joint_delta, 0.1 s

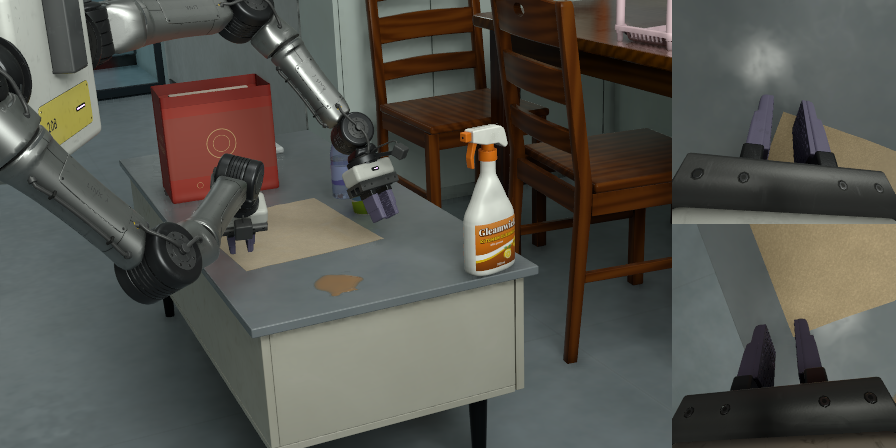R joints 33 -14 -77 81 -136 75 -28, 273 284 59, -17 46 -87, 94 34 -1, 22. L joints 93 56 -146 81 -22 18 -77, 534 445 55, 35 -36 -86, -71 -70 0, 22. Torso joints 61. Base. Camera 703 -1496 714, -13 94 -33, 99 11 -7

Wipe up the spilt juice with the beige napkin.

R514485486467518476488500 L500499500501500499501500 B500500500
